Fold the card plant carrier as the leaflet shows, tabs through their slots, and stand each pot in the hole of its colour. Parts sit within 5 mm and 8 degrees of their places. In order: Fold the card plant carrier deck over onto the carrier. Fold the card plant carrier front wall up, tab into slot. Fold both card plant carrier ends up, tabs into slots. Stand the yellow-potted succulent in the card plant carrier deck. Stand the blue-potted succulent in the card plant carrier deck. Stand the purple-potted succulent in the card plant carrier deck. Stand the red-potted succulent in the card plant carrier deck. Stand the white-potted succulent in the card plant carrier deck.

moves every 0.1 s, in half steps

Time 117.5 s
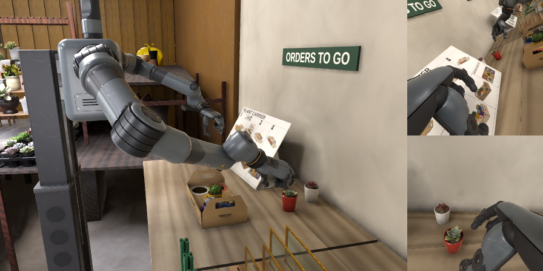C516 R563610475519589542596493472038t517509623i527583625m506544575r487541566e467545403 L514600595518595476428530563039t517491616i527416617m506457574r487460567e414518638

R541502503522524509500
R536504505518520509500
R527506505514516507500
R514504502508510503500
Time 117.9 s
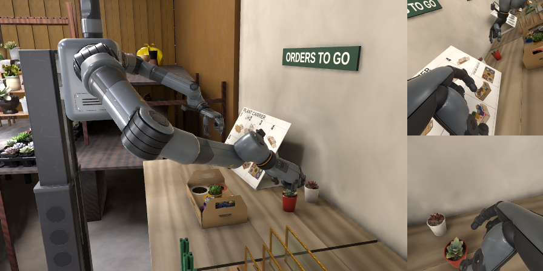C516 R571610477520583552590505457038t517509623i527583625m506544575r487541566e470548408 L514600595518595476428530563039t517491616i527416617m506457574r487460567e414518638

hold
hold
hold
hold
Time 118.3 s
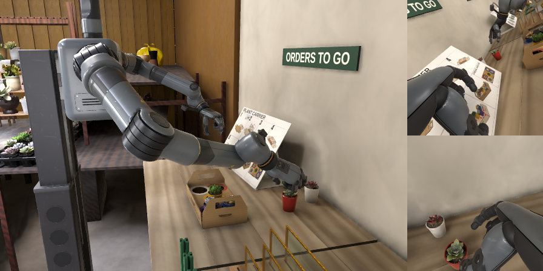C516 R571610477521583552590505456038t517509623i527583625m506544575r487541566e470549408 L514600595518595476428530563039t517491616i527416617m506457574r487460567e414518638

hold
R503514505t500495500i500505500
R503530512
R507542519
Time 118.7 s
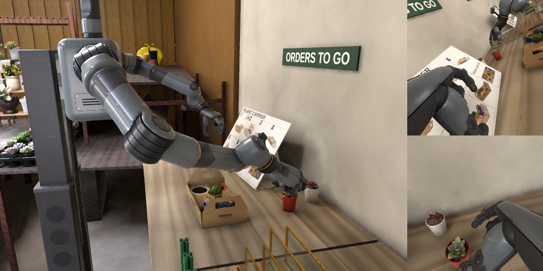C516 R572615478521583552590505456044t517505623i527587625m506544575r487541566e471551410 L514600595518595476428530563039t517491616i527416617m506457574r487460567e414518638

R509550524
R510550526500498500500
R510544526
R509532520
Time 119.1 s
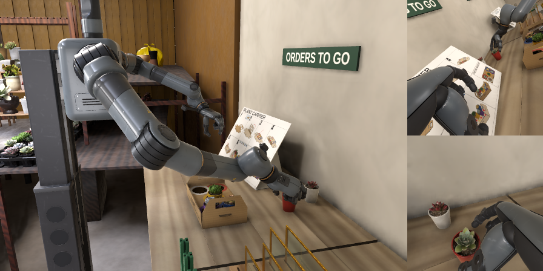C516 R574625484520583552590505457045t517505623i527588625m506544575r487541566e472558418 L514600595518595476428530563039t517491616i527416617m506457574r487460567e414518638

R507522514e510510522
R503512507
hold
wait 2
Rt500507500i499494500
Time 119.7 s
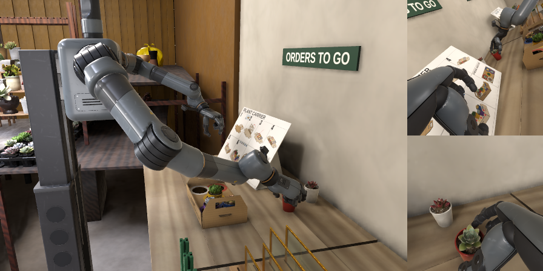C516 R575627485520583552590505457045t517505623i527588625m506544575r487541566e473559421 L514600595518595476428530563039t517491616i527416617m506457574r487460567e414518638

Rt500513500i499488500
Rt500513500i499488500
Rt500501500i500497500
Rt500501500i500498500m500500499r500500499
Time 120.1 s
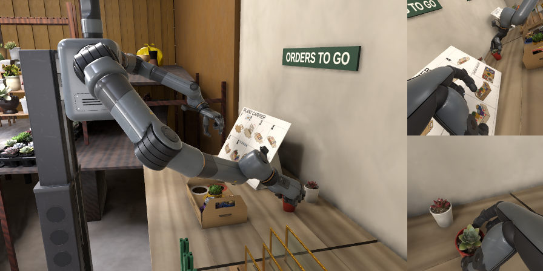C516 R575627485520583552590505457031t517514623i526579625m506544575r487541566e473559421 L514600595518595476428530563039t517491616i527416617m506457574r487460567e414518638

Rt501505500i500494499m500500497r500500497
Rt501510500i499490499
Rm500500497r500500497
R493490503t501512498i499488498m500500497r500500497
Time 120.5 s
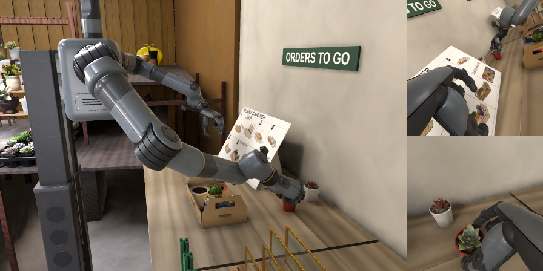C516 R575627485520583552590505457029t517515624i526577625m506544572r487541563e473559421 L514600595518595476428530563039t517491616i527416617m506457574r487460567e414518638

R482472508t501513498i499487498m500500497r500500497
R465458514500494500500m500500497r500500497
R444456522500482500500m500500497r500500497
R429460529500472500500
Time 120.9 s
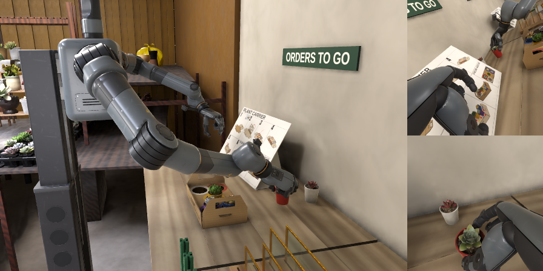C516 R568620488517583553592505462029t516515623i526577625m506544568r487541559e471556415 L514600595518595475428530563039t517491616i527416617m506457574r487460567e414518638

R424468531500466500500m500500497r500501498e488464455
R423472534502464499500e490462460
R423476534502464499500e491464467
R421480535500466500500m500501498r500501499e494466472
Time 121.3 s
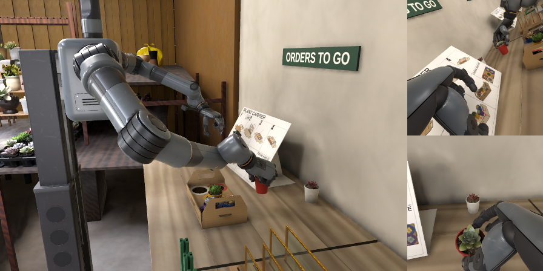C516 R550614496504583556599505487029t516515623i526577625m506544565r487542557e468549406 L514599595518595476428530563039t517491616i527416617m506457574r487460567e414518638

R421482535501466502500
R421484535501466502500
R421488535500464500500
R421490535502464499500
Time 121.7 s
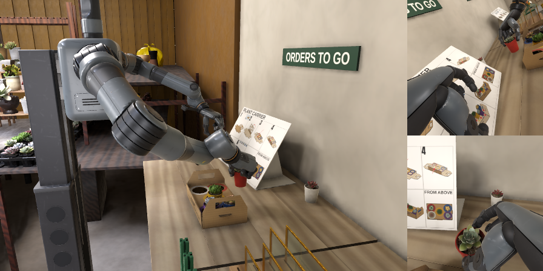C516 R533611503489583555599505512029t516515623i526577625m506545564r486542557e467543402 L514600595518595476428530563039t517491616i527416617m506457574r487460567e414518638

R421492535502466499500
R429498531500470500500
R443506525501474502500
R464508517501482502500
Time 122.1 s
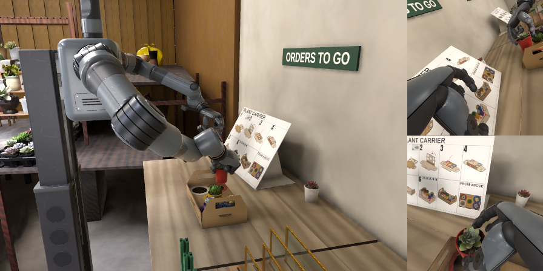C516 R518610509478583551595505532029t516515623i526577625m506545564r486542557e468540401 L514600595518595476428530563039t517491616i527416617m506457574r487460567e414518638

R486504507
hold
hold
R499512498t504512499
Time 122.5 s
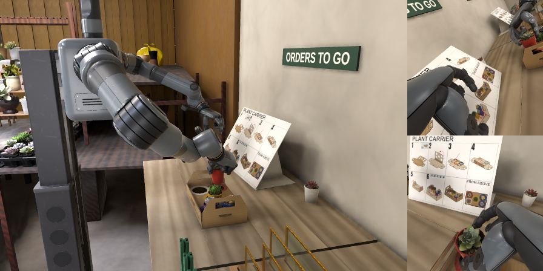C516 R515611511475583550593505537029t516515623i526577625m506545564r486542557e468540401 L514600595518595476428530563039t517491616i527416617m506457574r487460567e414518638

R499528498
R499540498
R499544498
R499544498
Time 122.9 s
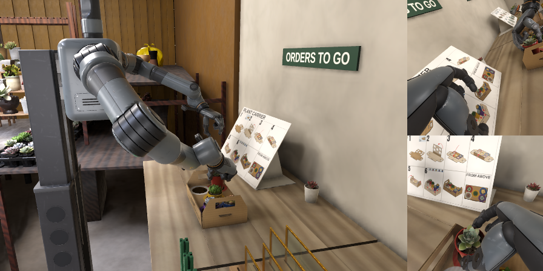C516 R515619510475583550593505537029t517515624i526577625m506545564r486542557e467545403 L514600595518595476428530563039t517491616i527416617m506457574r487460567e414518638

R500540500
R500530500t501513498
R499520498
R500510500
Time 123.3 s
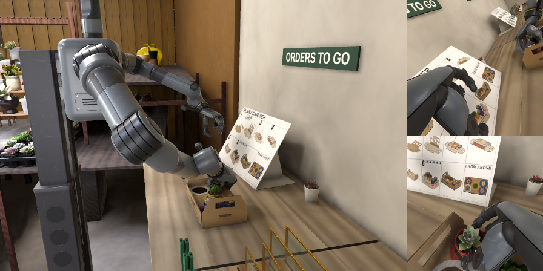C516 R515626510475583550593505537029t517515624i526577625m506545564r486542557e465550405 L514600595518595476428530563039t517491616i527416617m506457574r487460567e414518638

hold
hold
Rt502509499i499490499
Rt501503500i500497500
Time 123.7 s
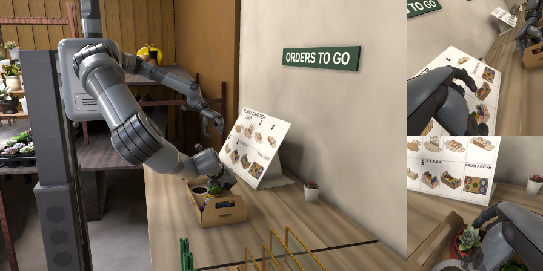C516 R515627510475583550593505537029t516515623i526577625m506545564r486542557e465550405 L514600595518595476428530563039t517491616i527416617m506457574r487460567e414518638

Rt500499500i500501500
Rt500499500
Rt500498500i500501500
Rt500497500i500502500
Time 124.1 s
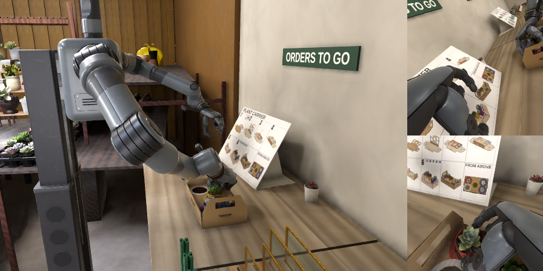C516 R515627510475583550593505537032t516514624i526579625m506545564r486542557e465550405 L514600595518595476428530563039t517491616i527416617m506457574r487460567e414518638

Rt500494500i500505500m500500502r500499502
Rt500494500i500506500m500499506r500499505
Rm500500506r500498506
Rm500500506r500499506
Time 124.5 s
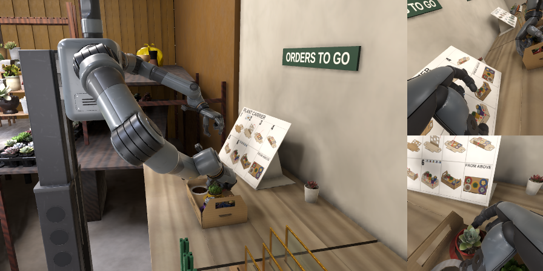C516 R515627510475583550593505537041t516507624i527585625m506544569r487541561e465550405 L514600595518595476428530563039t517491616i527416617m506457574r487460567e414518638

R500496500m500500505r500499505
R500474500m500500504e512478492
R505448497m500500503
R525438493500508500500
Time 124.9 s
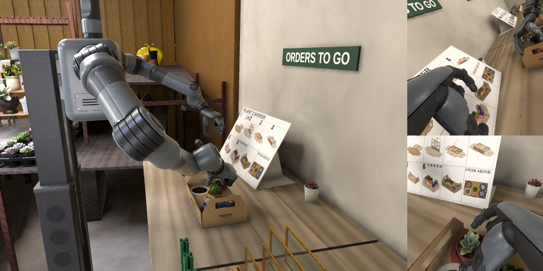C516 R515621510475583551593505537042t516506624i527585625m506544574r487540566e467546404 L514600595518595476428530563039t517491616i527416617m506457574r487460567e414518638

R550442488500518500500t501501500
R574460483500526500500
R592478479500532500500
R600490477500534500500
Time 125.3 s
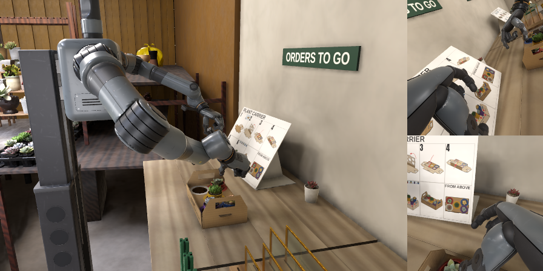C516 R530612507485583554598505520041t517507623i527585625m506544575r487540566e469543403 L514600595518595476428530563039t517491616i527416617m506457574r487460567e414518638

R602492477500534500500e522510523
R602494477500534500500e523512527
R601494479498534501500
R598496478498534501500
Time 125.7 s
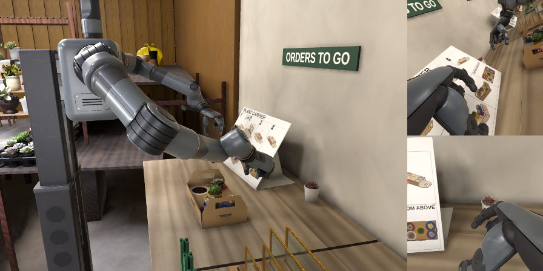C516 R553610502498583556600506494041t517507623i527585625m506544575r487540566e474546409 L514600595518595476428530563039t517491616i527416617m506457574r487460567e414518638

R599496480499534498500
R601496479499534498500
R601498479499534498500e534514553
R601500479499534498500e539508559
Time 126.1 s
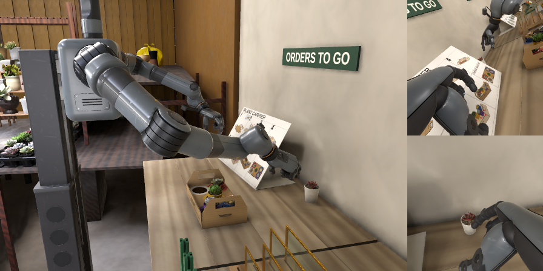C516 R576609497513583555595505469041t517507623i527585625m506544575r487540566e480550419 L514600595518595476428530563039t517491616i527416617m506457574r487460567e414518638

R598502483498534501500
R583502488498530501500
R563504493499522498500
R533504495499512498500
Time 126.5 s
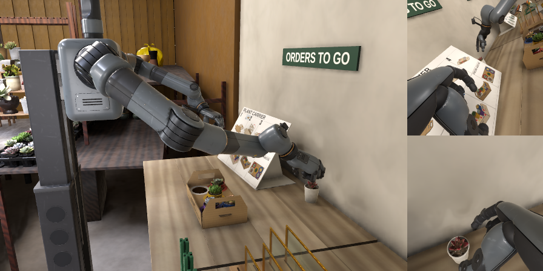C516 R594610494524583551586506450041t517507623i527585625m506544575r487540566e487551433 L514600595518595476428530563039t517491616i527416617m506457574r487460567e414518638

R510500498
hold
hold
hold
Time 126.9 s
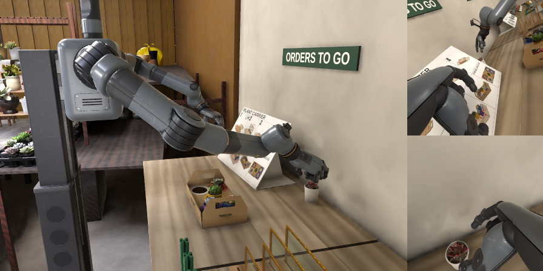C516 R596610493525583550585505448041t517507623i527585625m506544575r487540566e488552434 L514599595518595476428530563039t517491616i527416617m506457574r487460567e414518638

hold
hold
R500502500
hold
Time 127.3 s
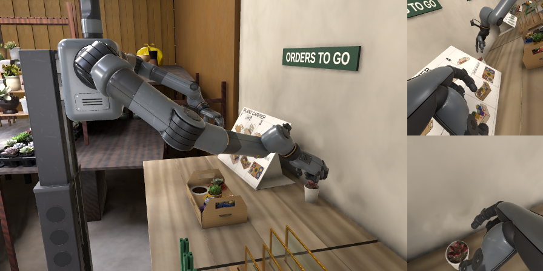C516 R596611493525583550585505448041t517507623i527585625m506544575r487540566e488552434 L514600595518595476428530563039t517491616i527416617m506457574r487460567e414518638

hold
hold
R501514506t500497500i500502500
R503530512
R508544516t500498500i500502500
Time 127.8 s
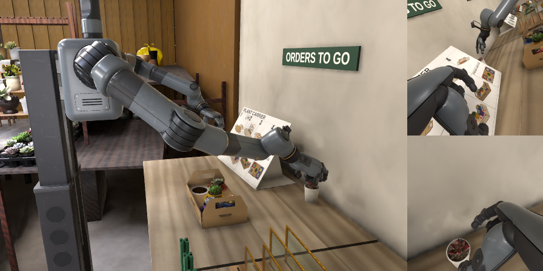C516 R596613494525583550585505448043t517506624i527587625m506544575r487540566e488553437 L514600595518595476428530563039t517491616i527416617m506457574r487460567e414518638

R511548519499502498500
R512548521
R513542523
R511532519
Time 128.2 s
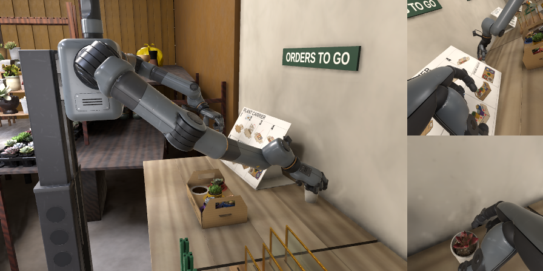C516 R599624499526583550585505448045t517505624i527588625m506544575r487540566e489556449 L514600595518595476428530563039t517491616i527416617m506457574r487460567e414518638

R506522513
R503510507
hold
hold
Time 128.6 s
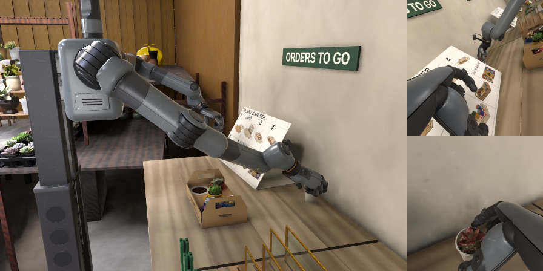C516 R600627501526583550585505448045t517505624i527588625m506544575r487540566e489557455 L514600595518595476428530563039t517491616i527416617m506457574r487460567e414518638

hold
hold
hold
R499500498
hold
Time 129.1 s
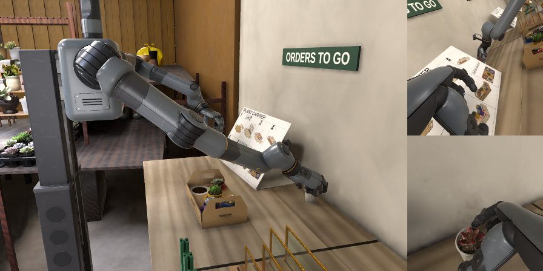C516 R600627501526583550585505448045t517505624i527588625m506544575r487540566e489557455 L514600595518595476428530563039t517491616i527416617m506457574r487460567e414518638

hold
hold
Rt500505500i500496500
Rt500511500i499490500
Rt500511500i499489500
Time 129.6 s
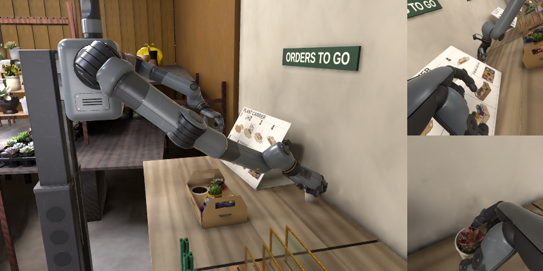C516 R600627501526583550585505448034t517512624i527581625m506544575r487540566e489557455 L514600595518595476428530563039t517491616i527416617m506457574r487460567e414518638

Rt500509500i499489500
Rt500498500i500499500
Rt500501500i499496499m500500499
Rt501506499i500491498m500500497r500500497
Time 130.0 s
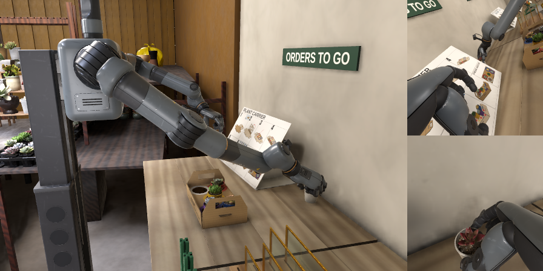C516 R600627501526583550585505448032t517513624i526577625m506544574r487540566e489557455 L514600595518595476428530563039t517491616i527416617m506457574r487460567e414518638

Rt501510499i499489498
R503484501t501510499i499491499m500500497r500500497
R510460502t501513499i499488499m500500497r500500497e511482477
R511432504i499488498m500500497r500500497
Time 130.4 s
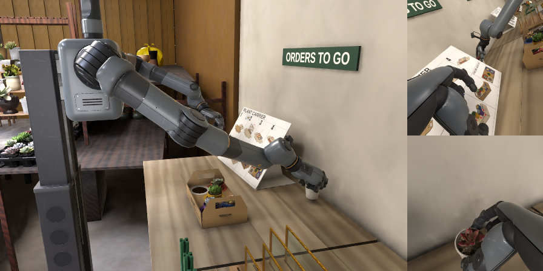C516 R601622501526583550585505447030t516514623i526576625m506544570r487540562e490555453 L514600595518595476428530563039t517491616i527416617m506457574r487460567e414518638

R507410506t502513499m500500497r500500497
R497398508m500500497r500500497
R485396509500502500500e508470447
R467404509m500500497r500501498e502472444
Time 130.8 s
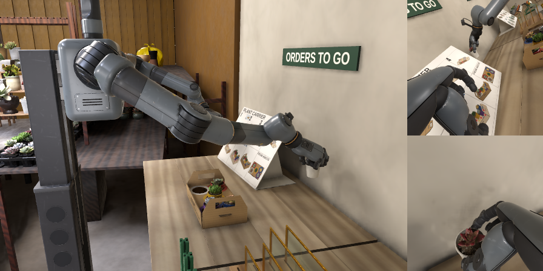C516 R599600503527583549584504446030t516514624i526576625m506544567r487540558e492549442 L514600595518595475428530563039t517491616i527416617m506457574r487460567e414518638

R450412510501502502500
R434424509501502502500
R420434509500502500500m500501498r500501499
R410450507501504502500
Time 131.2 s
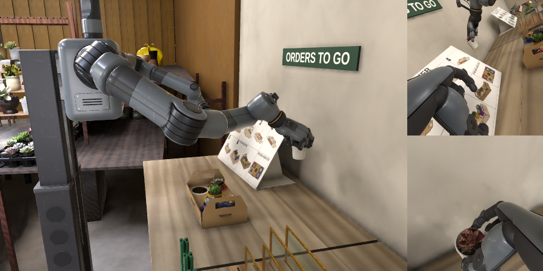C516 R584584505528583549583504445030t516514624i526576625m506545564r487542557e489547430 L514600595518595475428530563039t517491616i527416617m506457574r487460567e414518638

R404462507e477498456
R400474509501502502500e476500458
R398484508498502501500e472508464
R395494507498502501500e470514470
